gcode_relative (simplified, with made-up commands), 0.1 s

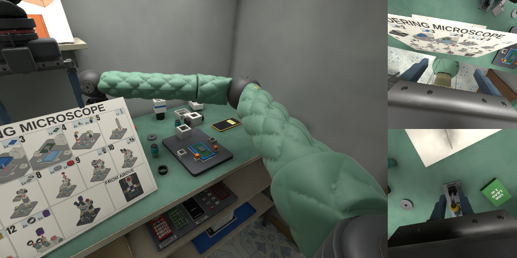R 803 -118 891, -4 0 -100, 8 100 0, 31. L 575 -2 1133, 0 0 -100, 0 -100 0, 110. Base. Camera 137 -52 1289, 70 -49 -52, -57 -82 1

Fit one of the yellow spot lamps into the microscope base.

T1 G91 G1 X-0.2 Y0.2 Z-7.2
